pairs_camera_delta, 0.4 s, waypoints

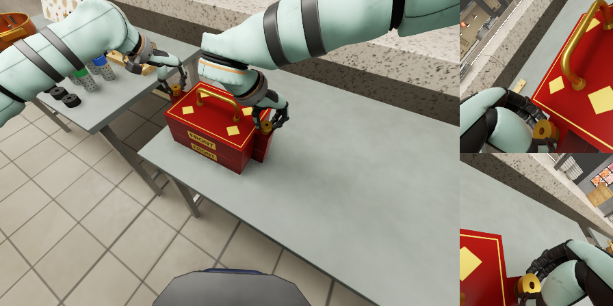R 88 -69 442, 1 56 83, 98 -15 9, 22, tips 13 21 105, 20 55 105, 5 56 106. L -156 -189 525, 0 56 83, -76 53 -36, 21, tips 16 -21 104, 21 -55 106, 6 -55 105. Base. Camera 472, -1 -56 -83

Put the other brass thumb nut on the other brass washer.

R: position x=+0 y=+1 z=+1 rotation rx=+0.9 ry=+28.4 rz=+42.2 grip=-15 thumb thumb_x=+1 thumb_y=+11 thumb_z=-3 index index_x=-1 index_y=-4 index_z=-2 middle middle_x=+0 middle_y=-6 middle_z=-2 | L: position x=+0 y=-3 z=+2 rotation rx=+0.4 ry=+29.1 rz=+41.9 grip=-15 thumb thumb_x=-4 thumb_y=-10 thumb_z=-2 index index_x=-2 index_y=+7 index_z=-2 middle middle_x=+0 middle_y=+5 middle_z=-2 | base forward=+0 left=+0 turn_left=+0.0
